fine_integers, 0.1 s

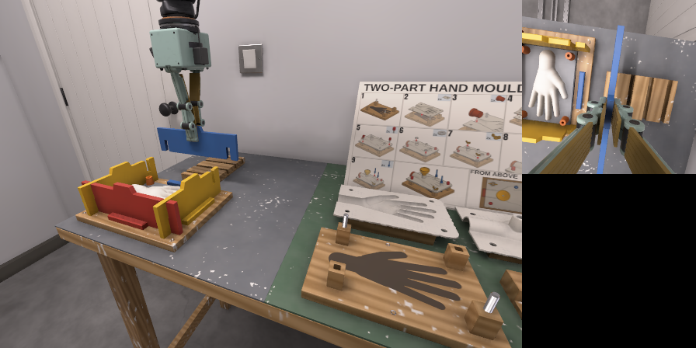R 839 137 148, 0 0 -100, 78 -63 0, 9. Camera 164 131 308, 88 -24 -41, -27 -96 -2
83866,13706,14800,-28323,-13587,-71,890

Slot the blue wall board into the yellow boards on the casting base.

83695,13833,15717,-28302,-13576,7,39
